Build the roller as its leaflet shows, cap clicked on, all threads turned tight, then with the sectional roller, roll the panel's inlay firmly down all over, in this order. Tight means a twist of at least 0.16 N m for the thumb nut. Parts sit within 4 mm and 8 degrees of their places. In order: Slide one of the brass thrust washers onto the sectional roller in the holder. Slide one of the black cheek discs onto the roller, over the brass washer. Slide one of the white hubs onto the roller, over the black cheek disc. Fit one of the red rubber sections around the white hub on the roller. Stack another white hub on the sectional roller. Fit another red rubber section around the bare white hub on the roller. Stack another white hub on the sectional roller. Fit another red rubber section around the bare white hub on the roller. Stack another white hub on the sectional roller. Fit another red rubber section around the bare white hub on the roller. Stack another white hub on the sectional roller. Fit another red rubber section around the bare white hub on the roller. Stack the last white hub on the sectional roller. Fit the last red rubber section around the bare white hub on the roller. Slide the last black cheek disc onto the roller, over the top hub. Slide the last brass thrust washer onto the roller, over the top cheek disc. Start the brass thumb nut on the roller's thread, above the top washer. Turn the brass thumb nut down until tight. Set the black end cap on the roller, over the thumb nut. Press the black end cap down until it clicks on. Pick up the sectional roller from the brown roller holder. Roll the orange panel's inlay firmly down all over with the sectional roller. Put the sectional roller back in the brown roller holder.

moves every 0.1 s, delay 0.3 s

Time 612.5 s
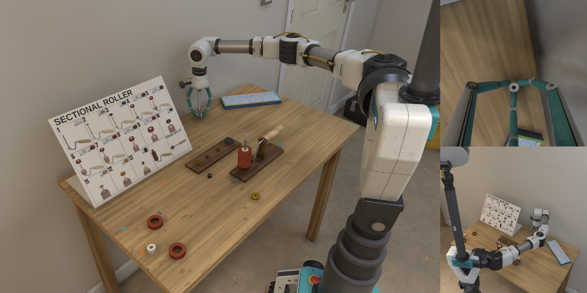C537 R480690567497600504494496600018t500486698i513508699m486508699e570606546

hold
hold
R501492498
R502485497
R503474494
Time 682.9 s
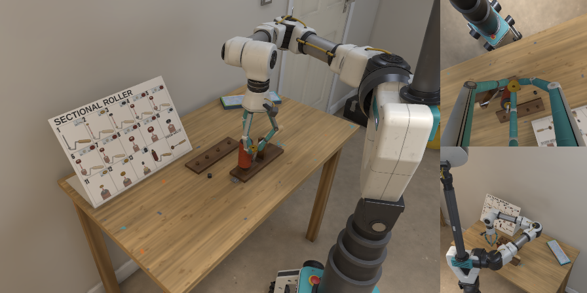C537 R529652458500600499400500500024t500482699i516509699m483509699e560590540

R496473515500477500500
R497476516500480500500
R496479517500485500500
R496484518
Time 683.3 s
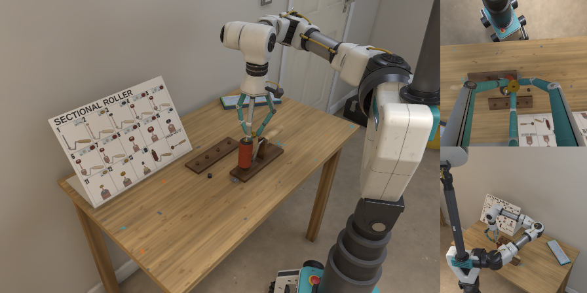C537 R528642463500600500404500472024t500482699i516510699m483509699e564587542

R496488516
R497492512
R499496507501500500500
R500498503
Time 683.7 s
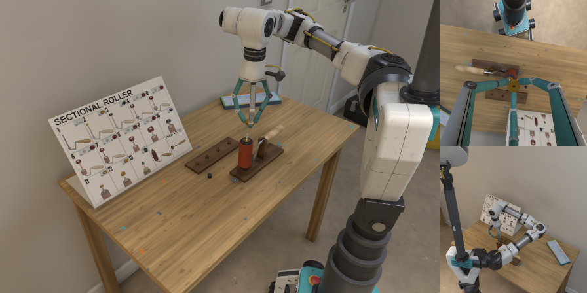C537 R526635469500600499412500453024t500482699i516509699m484509699e567585544

R500499501
hold
hold
hold
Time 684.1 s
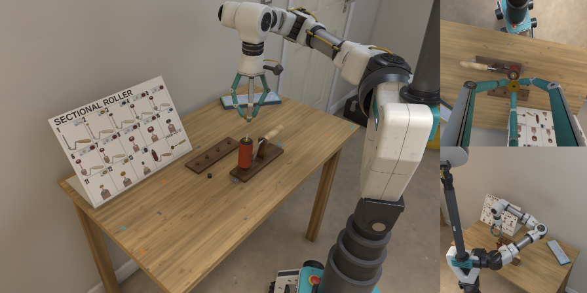C537 R526633473500600500412500453024t500482699i516509699m484509699e569585545

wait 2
R501505498e506501504
R502513498
R502526498
R501534498
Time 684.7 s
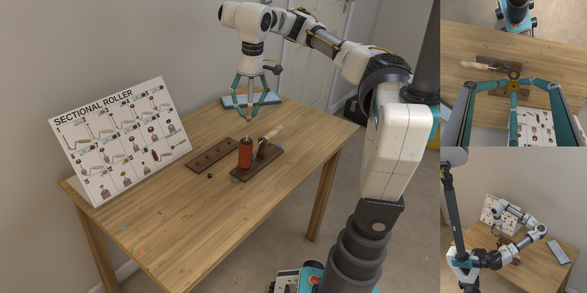C537 R525634473500600500412500453024t500482699i516509699m484509699e570585545

R501531498
R501522499
R501513498
R501509499
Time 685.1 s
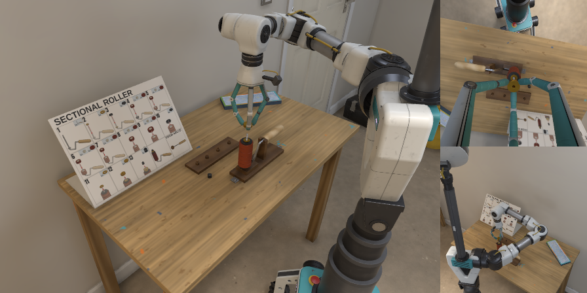C537 R526643473501600500412501453024t500482699i516509699m484509699e570588546

R500509499
R501509499
R501509498
R501508498
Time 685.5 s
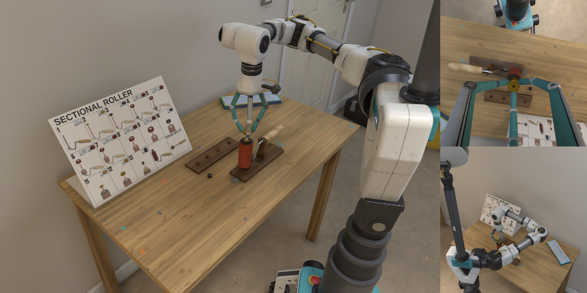C537 R526648473500600500412500453024t500482699i516509699m484509699e571591547

R500506499
R500503499
hold
Rt500508498i487493495m512491495
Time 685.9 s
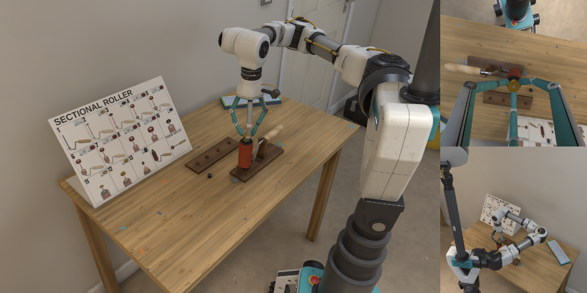C537 R526651473500600500412500453024t500482699i516509699m484509699e571593547

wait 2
R501499499500512500500
R502500499500527501500
R502500499500544501500e506498503
R502499499500555500500
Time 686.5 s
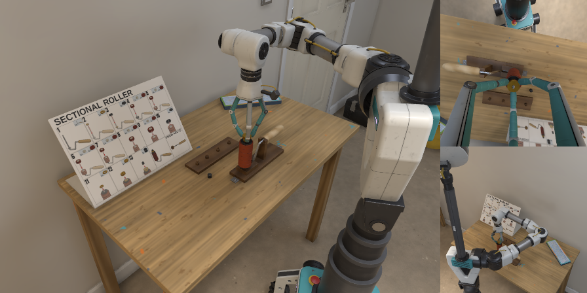C537 R525652473500600500412500453024t500481699i516509699m484509699e571593547

R501499499500562500500
R500499499500564500500e503496501
R500499499500565500500
R501499499500564500500
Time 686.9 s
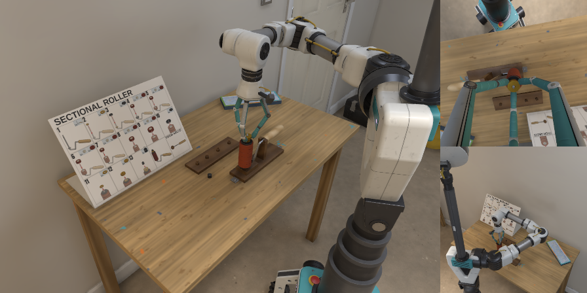C537 R526652473500600500400500494024t500481699i517508699m484509699e572593547

R501500499500565500500
R501499499500565500500e504497502
R501499499500565500500
R501499499500564500500
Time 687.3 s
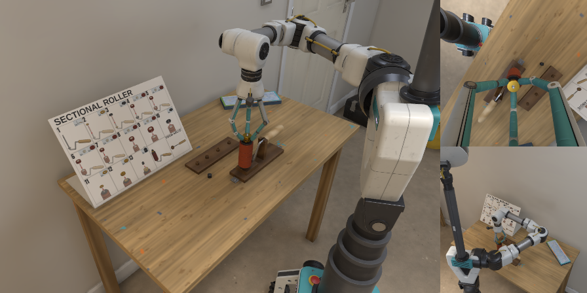C537 R526653473500600500418500557024t500481699i516508699m484509698e572591547

R500499499500564500500
R500499498500565500500i487495496m511492496e503497501
R500499498500565500500
R501499498500565500500
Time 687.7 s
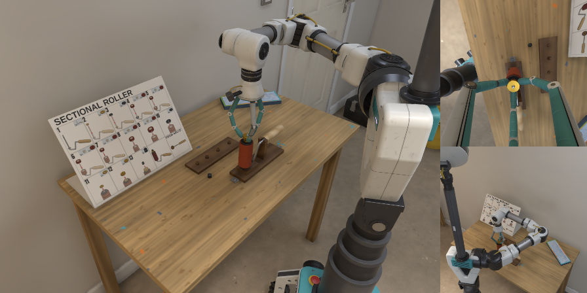C537 R526653473500600500491500600024t500481699i516508698m484509698e572590547

R501500498500565500500
R501500499500565500500e504496501
R501499499500564500500
R501499499500564500500
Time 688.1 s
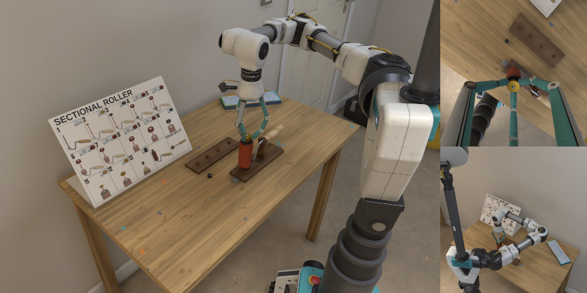C537 R526653473500600500563500578024t500481699i516509699m484509699e573589547

R501500498500565499500
R501500498500565499500e503495501
R500499498500565499500
R500499499500564500500
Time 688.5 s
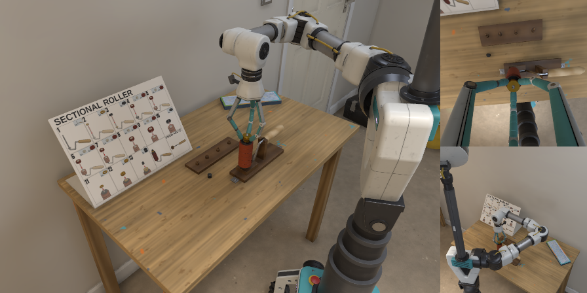C537 R526653473500600499599500512024t500481699i516508699m484509699e573588548

R501499499500565500500
R501499499501565500500
R501499498500565500500
R501500499500563500500e503496500
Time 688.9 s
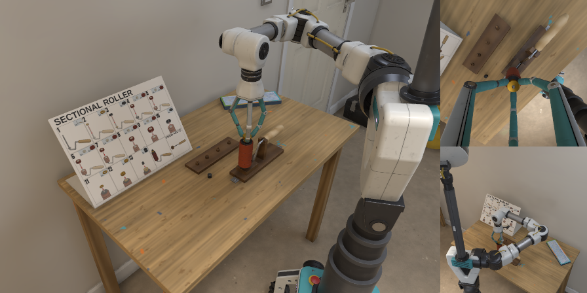C537 R526653473500600499579499439024t500481699i516508699m484509699e573586548

R501499499500556500500
R501499499500546500500
R501500498500529500500
hold
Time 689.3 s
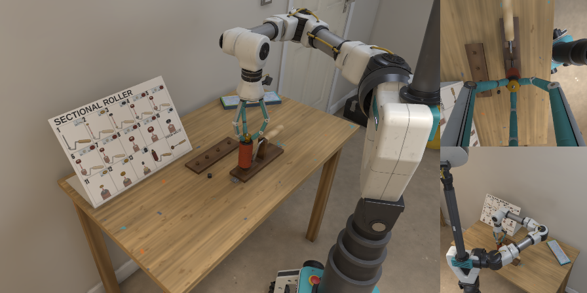C537 R526653473500600500524500403024t500481699i516509699m484509699e573586548

R501499499
hold
R500499499
Rt500507498i491495497m508493497
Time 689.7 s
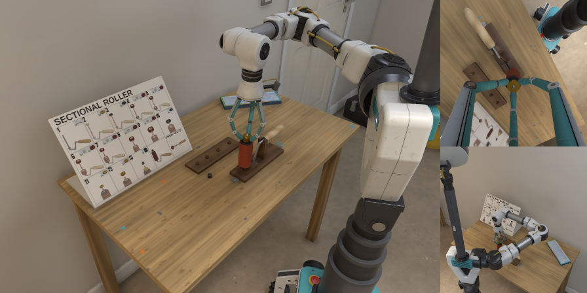C537 R526653473499600500473500404024t500481699i516509699m484509699e574585547

R500500499500500499500t500502499i497498499m503498499
R501500499500498499500t500499500i501500500m499500500
R500500499500487499500t500499500i501501500m499501500
R500499499500473500500t500498500i501501500m498501500
R500499499500457500500t500498500i502501500
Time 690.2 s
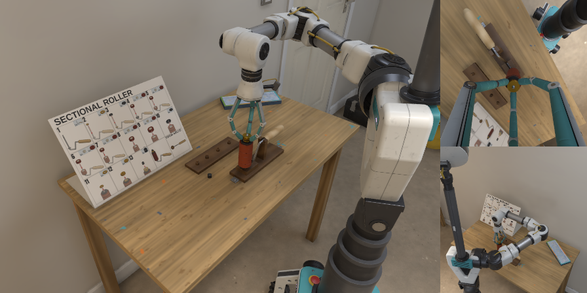C537 R526653473500600500473500404025t500481699i517509699m483509699e574585547

R501499498500445500500t500497500i502501500m498501500e502501501
R501499498501438500500i502501500
R501499498500435501500i502501500m498501500
R501499499500435501500t500499500m499501500
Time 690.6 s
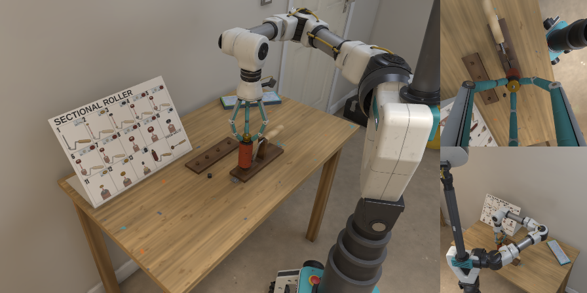C537 R526653473501600500507500400030t500478699i519510699m481510699e573586547

R501499499500435500500i501501500
R501499499500435500500i501501501
R500499498500435500500m499501501e502502501
R500499499500435500500t500499501
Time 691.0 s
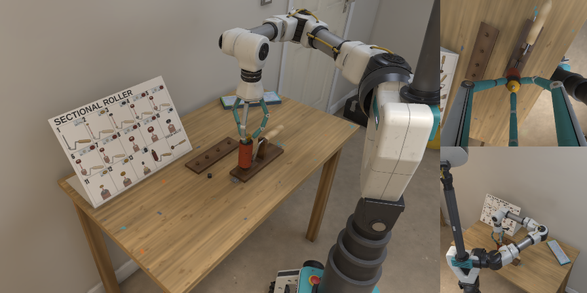C537 R526653473500600500568500426035t500476699i521511699m479511699e573586547

R501498499500435501500
R501498499500434501500
R501499499500434500500
R501499499501434500500e502505502
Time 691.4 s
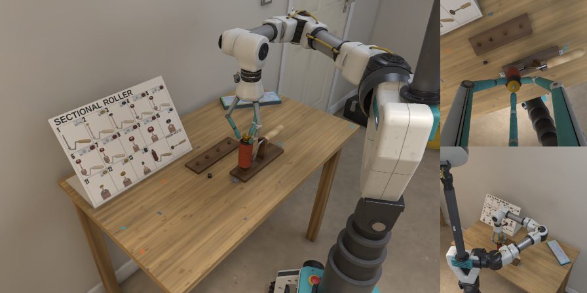C537 R526653473500600500600500505037t500475699i522512700m478512700e573588547

R500499498500435500500
R500499498500435500500e503502502
R501499498500435500500
R501499499500435500500
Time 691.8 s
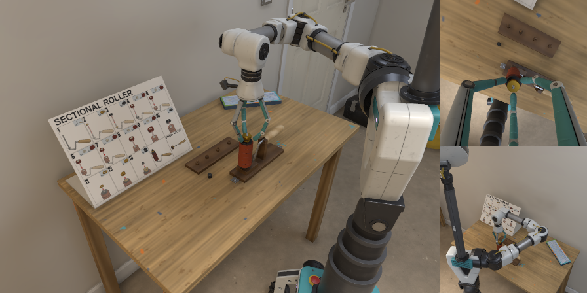C537 R526653473500600500574500567038t500475700i522512700m478513700e573589547

R501499499500435500500
R500499499500435500500e504504503
R500499499500435500500
R501499499500434500500
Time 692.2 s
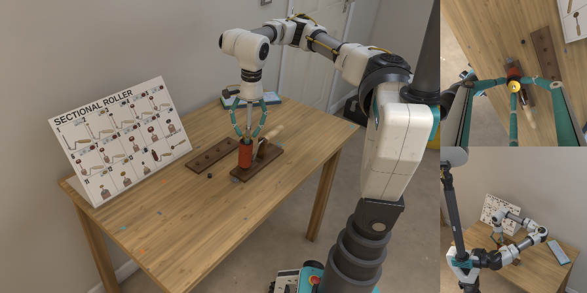C537 R526653473500600500496500600038t500475700i522512700m478513700e572590547

R501499499500434500500
R501499499500434500500e503504502
R500499498500435500500
R500499498500435500500
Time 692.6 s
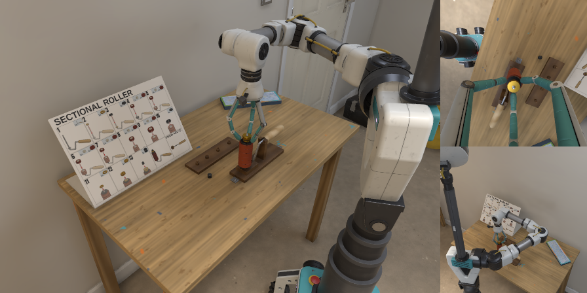C537 R526653473500600500427500568038t500475700i522512700m478513700e572591547

R500499498500436500500e503502502
R501499499500443500500
R501498499500454500500
R501499498500471500500
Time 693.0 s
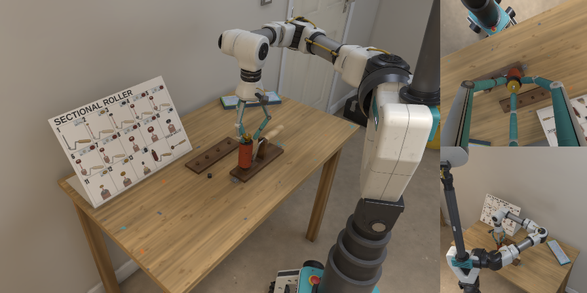C537 R525653473500600500400500497038t500475700i522512700m478513700e572593547

hold
hold
Rt500504500i497498500m503498500
Rt500509500i492496500m508495500
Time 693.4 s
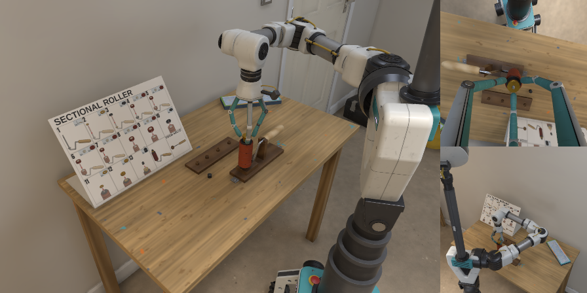C537 R525653473500600500414500449038t500475700i522512700m478512700e572593547

Rt500503499i497498499m503498499
Rt500507498i491495497m509495497
Rt500510496i488493495m513493495
hold
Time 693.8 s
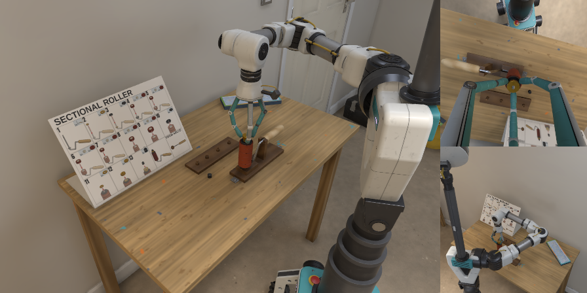C537 R526653473500600500415500447028t500480700i517510700m482510700e572593547

R501498499m511493496
Rt500507498i492496497m508494497
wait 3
R501498498501513500500
R501497498501527501500
R500497498501545501500
R500497499500556500500e504497502
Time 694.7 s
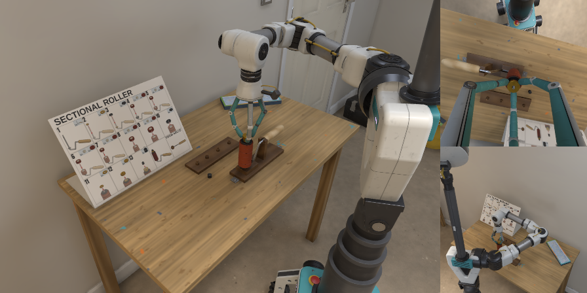C537 R526653473500600500415500448025t500481699i516509699m483510699e572593547

R500498499500562500500
R501498499500564500500
R501498498500565500500e504497502
R501498498500566500500
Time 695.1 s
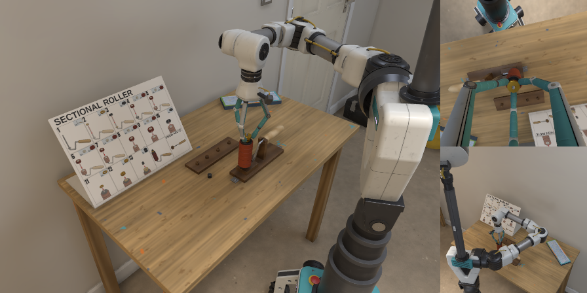C537 R525653473500600500400500498025t500481699i516509699m483510699e571593547

R501498498500566500500
R501498498500566500500i491496498m508493497
R501498499500565500500e505497502
R500498499500565500500
